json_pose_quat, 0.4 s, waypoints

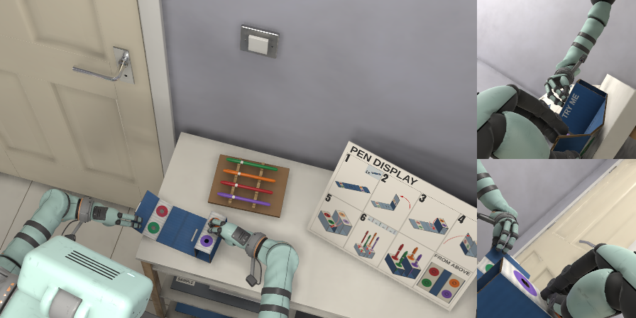R 444 -50 77, 13 65 -75, 14 74 66, 0, tips 11 44 100, 18 46 106, 3 51 109. L 397 156 34, 34 -67 -66, 0 70 -71, 19, tips 13 -24 104, 17 -55 106, 4 -56 105. Base. Camera -126 -296 1678, 44 15 -89, 38 -92 3
{"right": {"position": [0.444, -0.050, 0.077], "rotation": [0.036, 0.090, 0.932, 0.350], "gripper": 0.000, "thumb": [0.011, 0.044, 0.100], "index": [0.018, 0.046, 0.106], "middle": [0.003, 0.051, 0.109]}, "left": {"position": [0.397, 0.156, 0.034], "rotation": [0.158, -0.066, 0.909, -0.379], "gripper": 0.019, "thumb": [0.013, -0.024, 0.104], "index": [0.017, -0.055, 0.106], "middle": [0.004, -0.056, 0.105]}, "base": [0.000, 0.000, 0.000]}

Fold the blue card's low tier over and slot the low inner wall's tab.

{"right": {"position": [0.444, -0.049, 0.065], "rotation": [0.035, 0.089, 0.937, 0.337], "thumb": [0.013, 0.041, 0.103], "index": [0.017, 0.038, 0.104], "middle": [0.004, 0.039, 0.104]}, "left": {"position": [0.398, 0.156, 0.034], "rotation": [0.160, -0.065, 0.910, -0.377], "gripper": 0.004, "thumb": [0.013, -0.031, 0.104], "index": [0.017, -0.045, 0.106], "middle": [0.004, -0.048, 0.105]}}
